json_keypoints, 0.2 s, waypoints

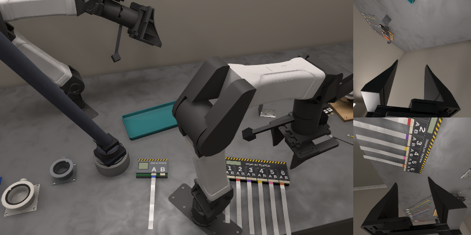R 276 -378 117, 18 -13 -98, 50 86 -2, 75. L 331 148 199, 71 -49 -51, 31 86 -40, 67. Camera -213 -459 675, 51 48 -72, 68 -73 0
{"right": {"points": [254.1, -362.2, 233.8, 251.8, -418.7, 117.9, 299.5, -336.6, 115.8]}, "left": {"points": [245.7, 206.4, 260.2, 344.3, 185.3, 181.9, 317.3, 110.2, 216.6]}}

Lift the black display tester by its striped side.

{"right": {"points": [263.9, -362.3, 176.8, 254.8, -421.0, 62.2, 327.9, -360.3, 64.7]}, "left": {"points": [265.1, 109.6, 268.3, 339.5, 45.9, 188.5, 306.4, -5.9, 238.1]}}
